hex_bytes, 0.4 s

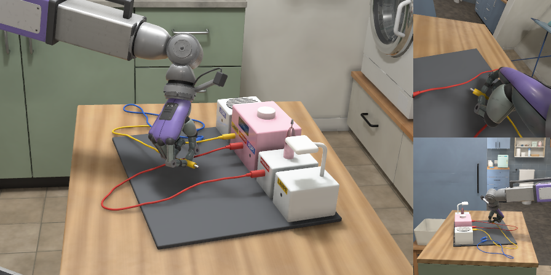R -15 626 1137, 33 94 -1, -59 20 -78, 0, tips 18 37 104, 21 57 104, 7 33 70, -8 29 64, -17 31 57. Base. Camera 675, 2 44 90, 100 -4 0

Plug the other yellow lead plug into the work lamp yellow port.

B888E08E097E6EC2C5FF380A8097F1800800800800800800800800800800800800800800800
